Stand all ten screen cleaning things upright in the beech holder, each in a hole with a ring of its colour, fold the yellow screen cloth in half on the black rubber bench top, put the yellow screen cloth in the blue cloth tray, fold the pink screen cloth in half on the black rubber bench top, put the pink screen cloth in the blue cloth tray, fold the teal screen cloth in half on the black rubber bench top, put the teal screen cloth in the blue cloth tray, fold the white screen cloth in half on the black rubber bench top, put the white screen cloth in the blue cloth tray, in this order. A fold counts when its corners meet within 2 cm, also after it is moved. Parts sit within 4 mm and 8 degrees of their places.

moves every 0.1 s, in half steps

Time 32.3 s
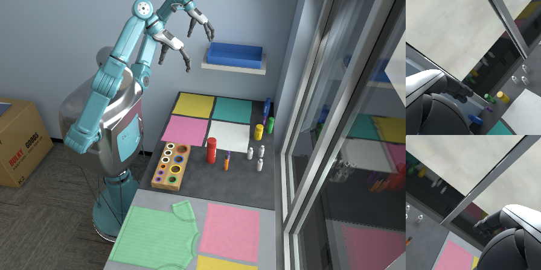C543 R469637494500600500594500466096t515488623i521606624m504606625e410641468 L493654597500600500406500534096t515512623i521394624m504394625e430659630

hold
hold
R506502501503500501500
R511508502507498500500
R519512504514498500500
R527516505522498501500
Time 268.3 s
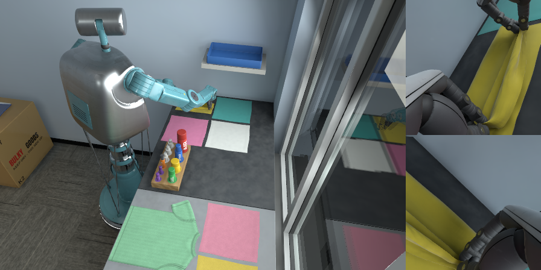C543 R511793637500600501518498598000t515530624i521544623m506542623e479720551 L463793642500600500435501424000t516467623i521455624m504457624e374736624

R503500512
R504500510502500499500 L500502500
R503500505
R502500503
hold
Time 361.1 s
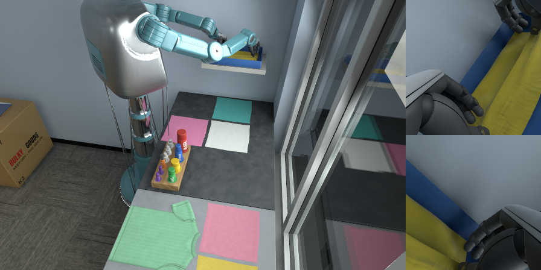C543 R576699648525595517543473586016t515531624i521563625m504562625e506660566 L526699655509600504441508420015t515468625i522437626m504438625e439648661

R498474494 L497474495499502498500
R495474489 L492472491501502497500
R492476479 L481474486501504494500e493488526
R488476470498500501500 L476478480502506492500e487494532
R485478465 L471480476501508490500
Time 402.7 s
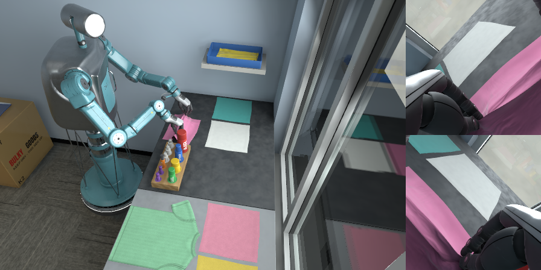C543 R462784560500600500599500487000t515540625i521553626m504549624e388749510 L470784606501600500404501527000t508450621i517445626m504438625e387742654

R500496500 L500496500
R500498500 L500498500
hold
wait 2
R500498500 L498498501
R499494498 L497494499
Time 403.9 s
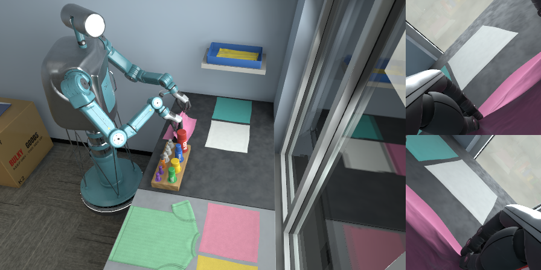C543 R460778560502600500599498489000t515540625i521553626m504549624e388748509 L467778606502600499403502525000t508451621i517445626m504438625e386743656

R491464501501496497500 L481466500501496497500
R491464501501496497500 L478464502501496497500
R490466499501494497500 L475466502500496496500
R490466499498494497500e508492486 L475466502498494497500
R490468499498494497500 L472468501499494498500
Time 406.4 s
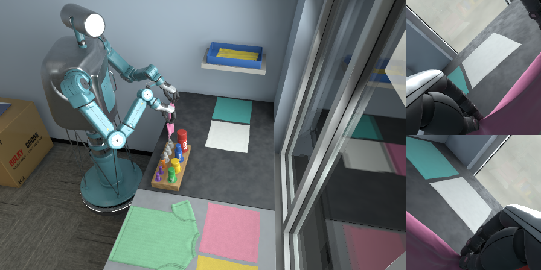C543 R452763561507600500600493498000t515540625i521553626m504549624e388748505 L451763607507600499402507516000t508451622i517445626m504438625e377747660

hold
hold
hold
hold
hold
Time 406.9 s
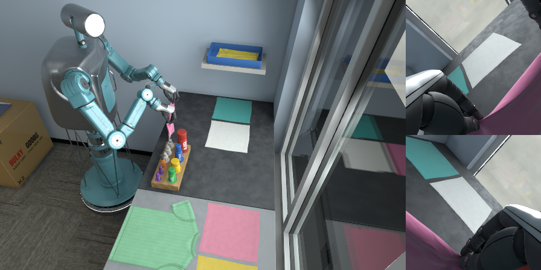C543 R452763561507600500600493498000t515540625i521553626m504549624e388748505 L451763607507600499402507516000t508451622i517445626m504438625e377747660

hold
hold
R502502499 L501502502
R503504501 L503506501
R504510500 L507512500
R507514500498498501500 L509516499
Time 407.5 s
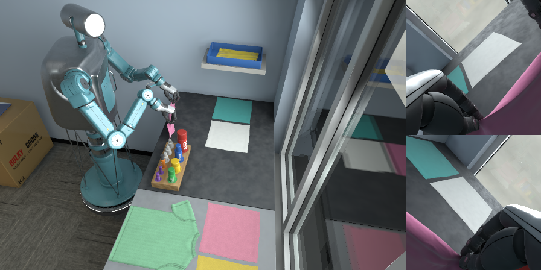C543 R452764561507600500600493498000t515540625i521553626m504549624e388748505 L451764607507600499402507516000t508451622i517445626m504438625e377747660

R513520499 L512520500501498502500
R519522500 L516522499
R523524499 L525524498
R529524501501500502500 L529524501501500502500
R533522500 L532522501
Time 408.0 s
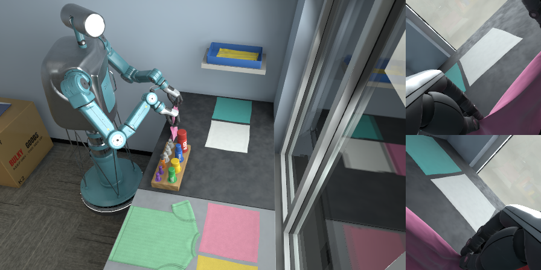C543 R457770561506600500600494499000t515540625i521553626m504549624e389747505 L456770607506600499401506515000t508451622i517445626m504438625e379747658

R535522499 L533522500
R534522497501500502500 L535522499501500502500
R532522499499500503500 L535522499e522490493
R533522500 L533522500
R533522500 L532524501498498501500
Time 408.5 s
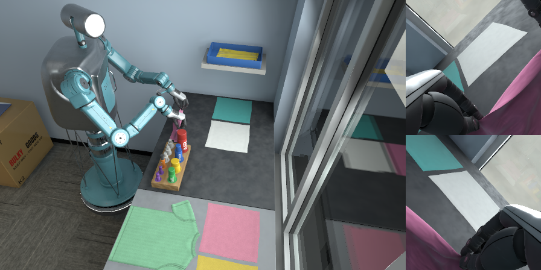C543 R466776561504600500600496499000t515540625i521553626m504549624e392746508 L465776607504600500401504515000t508451622i517445626m504438625e384744656

R532522499501500502500 L533522500
R532522499 L533522500501500502500
R533522500 L533522500
R533524500500500500500 L532524499501500502500
R533524500 L532524499
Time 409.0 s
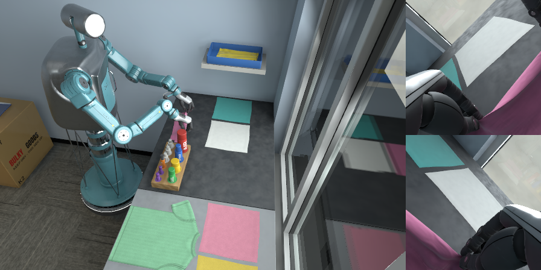C543 R475782561503600500600497499000t515540625i521553626m504549624e396744511 L474782607503600500401502515000t508451622i517445626m504438625e389742652

R532526499501500502500 L532524501
R531524500 L532524501498500501500
R531524500499500503500 L531526500499500503500
R531526500 L531526500
R531526500 L529526501
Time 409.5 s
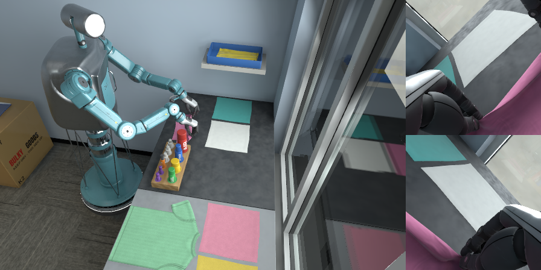C543 R482788561501600500600499499000t515540625i521553626m504549624e400741516 L481788607501600500401501515000t508451622i517445626m504438625e394738647

R526524500500500500500 L528524499500500500500
R523520499 L523522499501500502500
R519518500501500502500 L519516500
R516514499 L514514500
R510510501 L512508500
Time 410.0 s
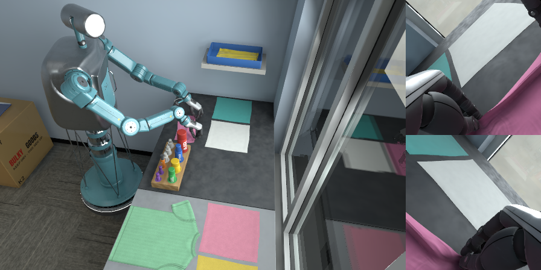C543 R488794561500600500600500499000t515540625i521553626m504549624e404738520 L487794608500600500401500515000t508451621i517445626m504438625e399734642

R506506498 L507506500
hold
hold
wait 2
R503500501t503525489i498483492m500496497 Lt509483492i503518492m501507496
R504500500t501508496i500498498m500507500 Lt508497498i503508496m501503498
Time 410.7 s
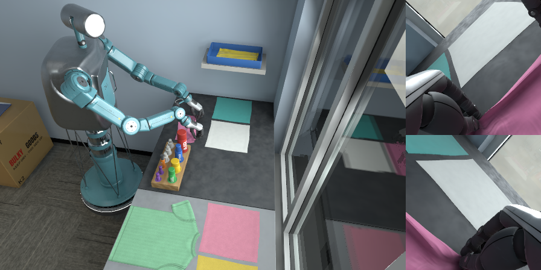C543 R490794561500600500600500499000t516541625i523552626m504549624e405738521 L489795608500600500401500515000t509450622i520446626m504438625e400733641

R507500500t499488499i499513500m500515500 Lt507514502i501494499m500499499
R506500501t500478502i497523501m499520502 L500498500t504520503i497486501m500498500
R506498501i498520500m500514501 Lt506523504i499485502
R506498501t500485501m500511501 Li499491501m500498501
R507498500i499505500 L500498500t501505500i499498500
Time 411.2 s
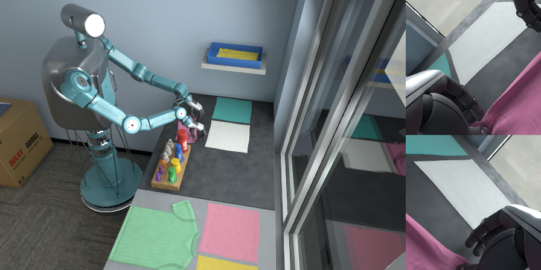C543 R491794561500600500600500499028t515526624i521571625m504568625e406737522 L489794608500600500401500515021t516471625i521435626m504436625e400733641

R507498500 Li500501500
R506498498 Lt499498500
R504498500 L500498500
R503496501 L500496500
R501494502 L500492500
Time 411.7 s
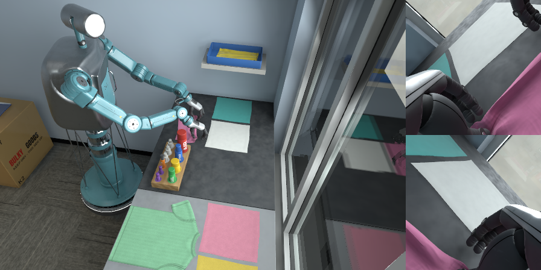C543 R493794561500600500600500499036t515521624i521573625m504572625e407736523 L489794608500600500401500515020t515471625i521436626m504436625e399733641

R500486500 L500486500
R499480498 L498480501
R497478499499500498500 L494478502
R494480502e498502485 L486480500500502500500
R490486499500502496500e492506484 L474488500500504500500
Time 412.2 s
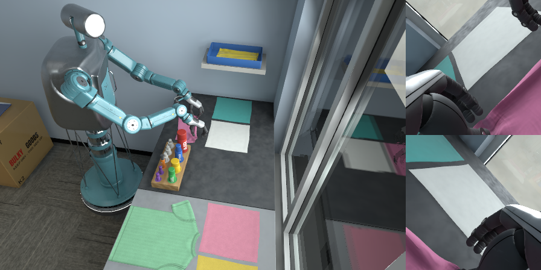C543 R492789562501600500600499499036t515521624i521573625m504572625e407736521 L488789608500600500401500515020t515471625i521436626m504436625e398734644

R486494497500504493500 L462496500500506500500
R483498499499504491500 L458498501500506500500
R483498499499502491500 L456500502500506500500
R486500500499502491500 L461502501500506500500
R486504500500502493500 L466504503500504500500
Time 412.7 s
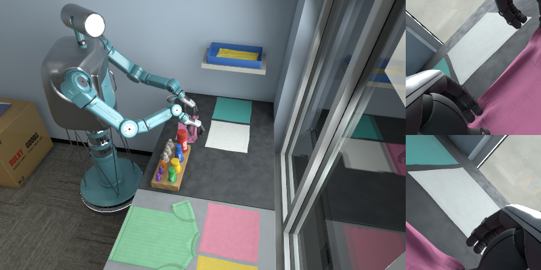C543 R489788561508600499600492497036t515521624i521573625m504572625e402740517 L478788608501600500402501520020t515471625i521436626m504436625e390741650

R491508501500502496500 L477508501500504500500
R496512500 L488512500
R498512501 L497514499
R500510500 L500510500
R500506500
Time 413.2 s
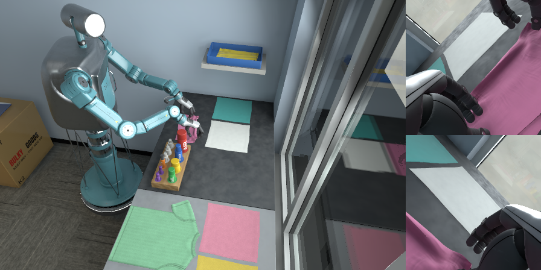C543 R487790561510599499599490495036t515521624i521573625m504572625e400742517 L474791608501600500402501522020t515471625i521436626m504436625e388742651

L500502500
hold
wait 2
R500502500 L500502500
R500508500 L500506500
R500512500 L500512500
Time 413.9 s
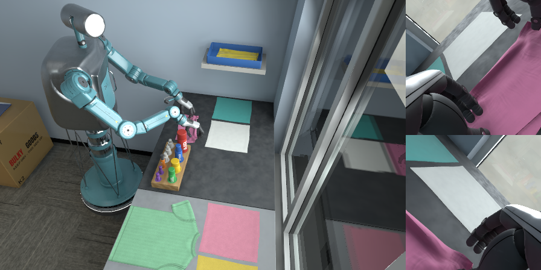C543 R487791561510599499599490495036t515521624i521573625m504572625e400742517 L474791608501600500402501522020t515471625i521436626m504436625e388743651

R500516500 L500516500
R500514500 L500514500
R500510500 L500510500
R500504500 L500506500
hold
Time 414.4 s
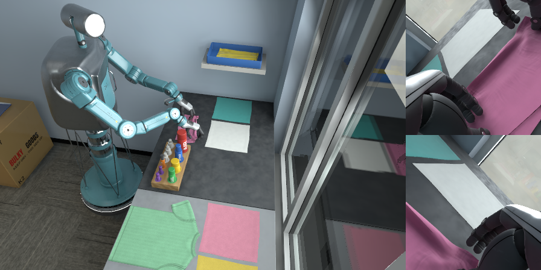C543 R487794561510599499599490495036t515521624i521573625m504572625e400742518 L474795608501600500402501522020t515471625i521436626m504436625e387743651

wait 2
R500502500
R500504500
R500504500 L500502500
Lt501500499
R500504500
L500504500
hold
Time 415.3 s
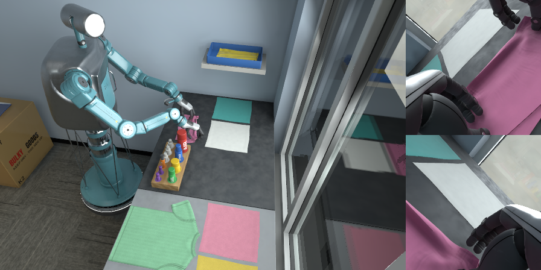C543 R487795561510599499599490495036t515521624i521573625m504572625e400742518 L474795608501600500402501522020t515471624i521436626m504436625e387743651

L500502500
R500502500
Rt501500501 Lt500500501
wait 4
L500502500500498500500
R502504499 L499502498
R503502498 L498502497500496500500
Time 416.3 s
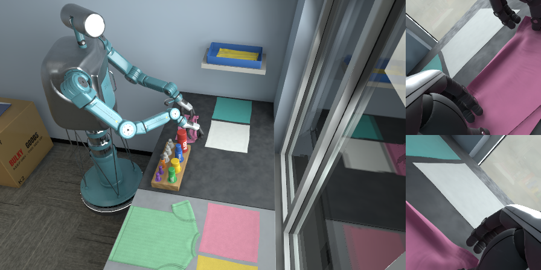C543 R487794561510599499599490496036t515521625i521573625m504572625e400742518 L473795608501600500402501521019t515470624i521436626m504435625e387743650

R505502497t502499499 L495502496500494500500t501501500
R507504496 L494502494500494500500
R507502496t501501499 L494502494500494500500
R508502495 L493502493500492500500
R508502495t500503500 L493502493500490500500
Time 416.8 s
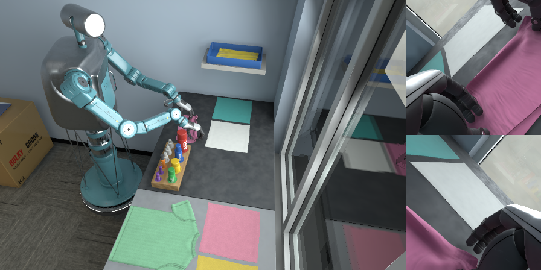C543 R489794560510600499599490495038t516520624i521573625m504572625e401741518 L472795606501600500401501515019t515470624i521436626m504436625e386744649

R508502495t499503500 L492504491500490500500
R508502495 L492502491500490500500
R508502495 L492502491500490500500t501502500
R508502495t499502500 L492504491500490500500
R507502496 L492504491500490500500
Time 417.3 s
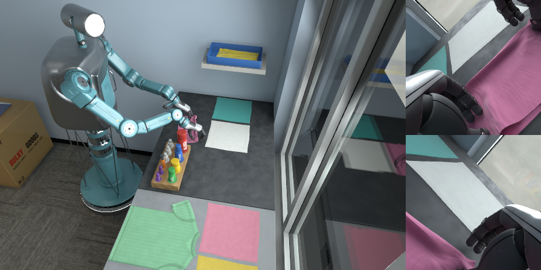C543 R491794559510600499599490495036t516521624i521573625m504572625e402740519 L470795604501600500400501506020t515471624i521436626m504435625e384746646

R507502496t498502500 L490502492500492500500i499500500
R507502496 L493502493500492500500
R507502496 L494504494500494500500t501501501
L494504494500494500500
R504502500
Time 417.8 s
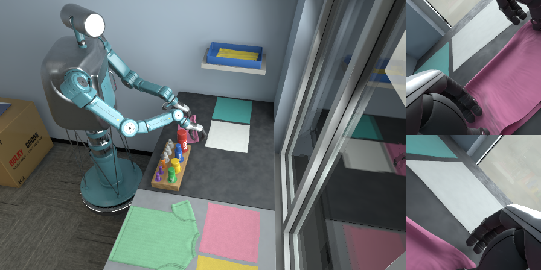C543 R492794559510600499599490495036t515522624i521573625m504572625e403740519 L468795602501600500400501499019t515470624i520435626m504436625e383747644

L497502495498498501500t502502501i501501500
R503504498t499501500 Lt502503501
L499504498
R502502499
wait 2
Lt502503501
hold
Rt500501500 Lt502504500
hold
Rt500504500i500498500m500497500 L500502500t502505500i500498500m500499500
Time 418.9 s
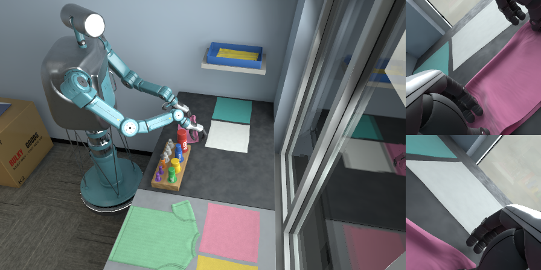C543 R492794558510599499599490495036t515521624i521573625m504572625e403739519 L468795602501600500400501499019t515470624i521436626m504436625e382747643

R500500500t500505500i500496500m500495500 L499498498
R500494500i500495500 L500494500
R500484500t500505500i500496500m500495500 L502484499
R500476500t500504500i500495500m500496500 L503476501t499500500
R500476500498500501500i500499500m500499500 L511474502t499498500
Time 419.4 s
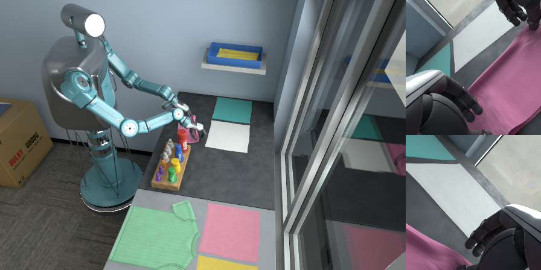C543 R492792558510599499599490495025t515527624i521568625m504566625e403739518 L468793602501600500400501499025t517474625i521434626m504435625e383747643

R499478503497498502500t501509498i500494499m500497499 L520478506497504499500
R502484506492496503500t500501500i500499500m500499500 L531484509493508500500t499498500
R500492507490496504500t501506498i500496499m500498499 L540492510490510499500
R500496507492496505500t500497501i500501501m500500501 L545494512490512499500
R500498507492496505500 L546496513492512498500
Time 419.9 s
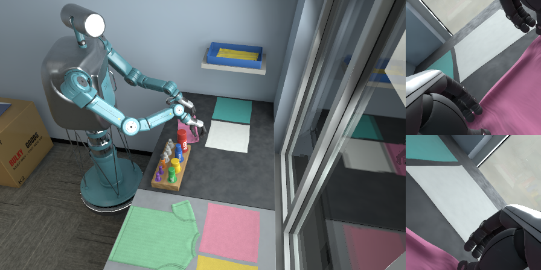C543 R492788559508599493600492499015t516533623i521563625m504564625e405738520 L476788604501600494400501506022t515472625i521434626m504435625e388743645

R500498507492496505500 L544496513492510498500
R501498509490496504500 L541498512490510499500
R502498506492496503500 L534498509493508500500
R500502504495498503500 L526500507494506499500
R499504503 L515504502
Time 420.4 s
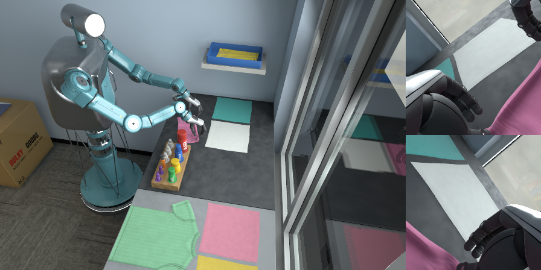C543 R492788561504599487600496502019t515530625i521564626m504564626e407735523 L486788607501599487401503514022t515472625i521434626m504435625e395737646

R499504503 L507506503
R500504500
hold
hold
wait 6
R500502500 L502502499
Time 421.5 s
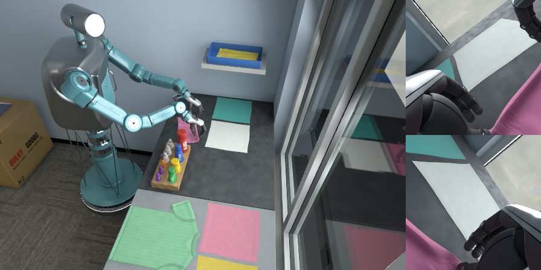C543 R492789561504599486600496502019t515530625i521564626m504564626e407735523 L487789607501599486401503514022t515472625i521434626m504435625e395737646

R500504500 L502504499
R500508500 L501508497500502500500
R500512500 L500512500
R500516500 L500516500
R501518502 L500518500
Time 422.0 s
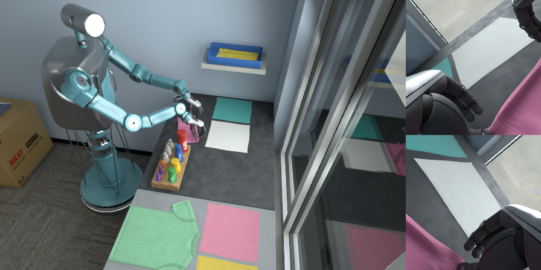C543 R492790561504599486600496502019t515530625i521564626m504564626e407736524 L487791607501599486401503515022t515472625i521434626m504435625e396737645

R500518500 L502516499
R502516499 L502514499
R500512500 L500510500
R501506502 L500508500
hold
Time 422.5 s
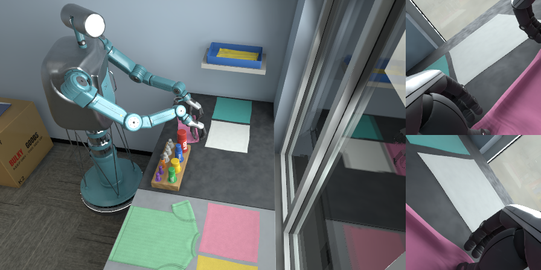C543 R492795561504599486600496502019t515530625i521564626m504564626e407736525 L487794607501599486401503515022t515472625i521434626m504435625e396736644

hold
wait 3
R500502500
L500502500
R500504500 L500506500
R500504500 L500506500
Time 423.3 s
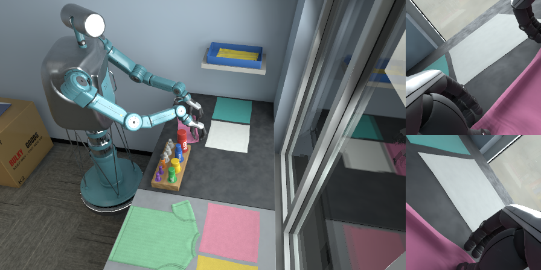C543 R492795561504599486600496502019t515530625i521564626m504564626e407736525 L487795607501599486401503515022t515472625i521434626m504435625e396736643

R500504500 L498506501
R500506500t500499500 L500508500t500499500
hold
hold
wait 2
Rt501504500i500494500m500494500 L498506501t500494500i500506500m500505500
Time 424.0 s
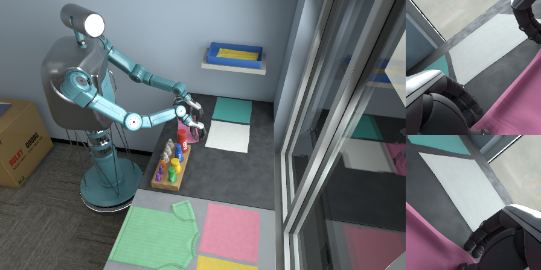C543 R492795561504599487600496502019t514530624i521564626m504564626e407735526 L487795607501599486401503515023t515472625i521434626m504435625e396736643

hold
R499504498t501505500i500493499m500494499 Li500506500m500505500
Rt501505500i500493500m500494500 Lt500493500i500506500m500505500
Rt501505500i500494500m500494500 Lt500493499i500506500m500505500
R501506497t500505500i500494500 Lt500495499i500506500m500505500
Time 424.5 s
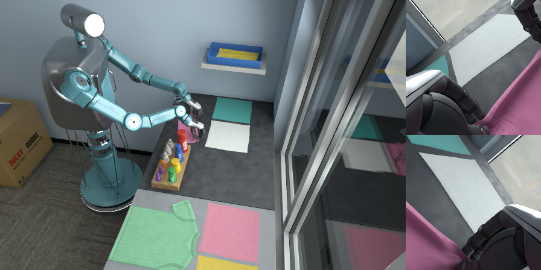C543 R492795561504599487600496502005t515534625i521554626m504554626e407736525 L487795607501599486401503515008t515467625i521444626m504443626e396736643

Rt500506500i500493499m500494500 Lt500499499i500507500m500505500
Rt501507500i500494499m500494500 Li500507499m500505500
Rt501507499i500495498m500494499 Li500507499m500506500
R501506497t501509497i500495498m500497498 Lm500506500
Rt502520493i499488495m501494497 L498508501i500503499m500506500
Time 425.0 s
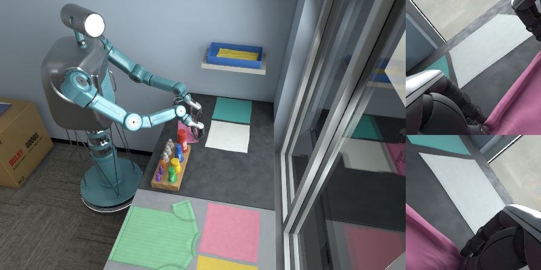C543 R492795561504599487600496502000t514537625i521550625m504549625e407736525 L488795607502599486401504515001t515468625i521453625m504449626e396736643

Rt504529488i498482492m501492495 Lt500492498i499504498m500503498
R501504497t504531486i497480491m501490495 Lt501481494i498510496m501506496
Rm501491495 Lt503471489i497515492m501508494
L498508501t503470488i498517492
R499506498t504531486
